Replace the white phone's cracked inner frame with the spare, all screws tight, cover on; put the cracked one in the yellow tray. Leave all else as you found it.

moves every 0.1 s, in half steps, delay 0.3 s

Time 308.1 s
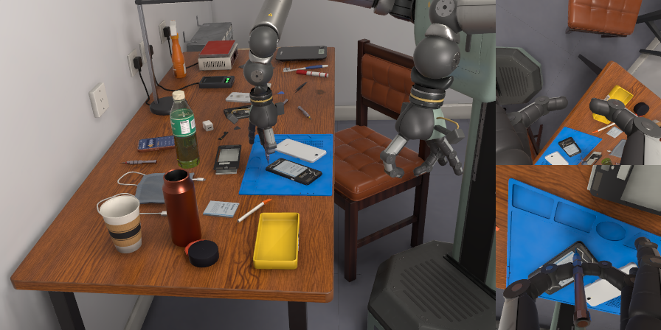C530 R500672576504600500504500600005t500487629i523581644m500510631r477581644e524571639 L568635470484598493409482461026t500523629i523398629m500479631r477398629e645553444

R504500498502618501500
R502500497500620500500
R502498497500618500500e498510499
R501498498500618500500e500494496
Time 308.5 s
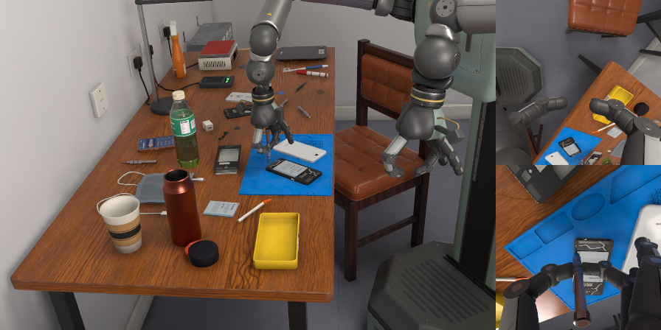C530 R501672575502600498574500568005t500487629i523581644m500510631r477581644e523576642 L568635470484598493409483461026t500523629i523398629m500479631r477398629e645553444

R499496497500618500500e501490491
R499498497500618500500e500492488
R499498497500618500500e499494486
R498498499500620500500e499494486
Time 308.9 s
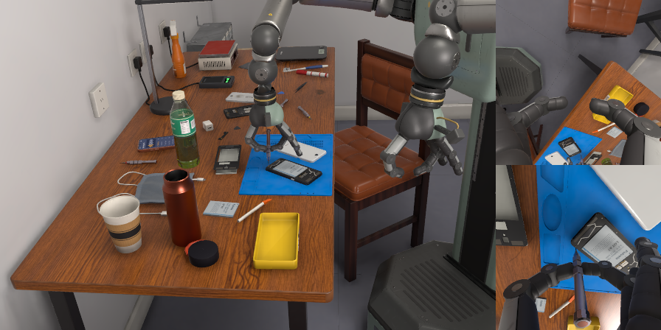C530 R501672574499600496599500485005t500487629i523581644m500510631r477581644e523576643 L568635470484598493409482461026t500523629i523398629m500479631r477398629e645553444

R497500501500620500500e499494486
R496498502500618500500e500490484
R496498502500618500500e500494481
R498498503500620500500e500492484
